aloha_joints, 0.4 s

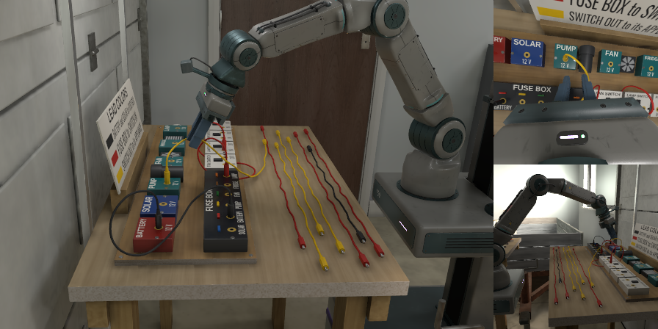R joints -18 31 1 77 -14 48 14, 702 167 915, 44 -5 -90, 17 -98 13, 22. Torso joints 330. Base. Camera 672 1223 1266, -8 -93 -36, -100 7 3
[-0.309, 0.538, 0.010, 1.347, -0.252, 0.846, 0.245, 0.20, 0.330, 0.000, 0.000, 0.000]

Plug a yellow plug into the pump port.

[-0.238, 0.487, 0.049, 1.328, -0.275, 1.093, -0.045, 0.20, 0.330, 0.000, 0.000, 0.000]
